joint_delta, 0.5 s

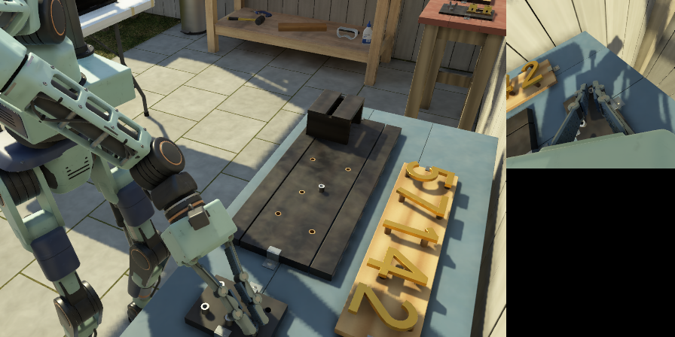R joints 48 67 47 113 21 -44 122, 675 -98 39, 78 -12 -61, -15 -99 -1, 12. Torso joints 427. Base. Camera 940 -419 633, -51 62 -60, 78 63 0

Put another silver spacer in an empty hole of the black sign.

R488450523542535506489489 B500500500
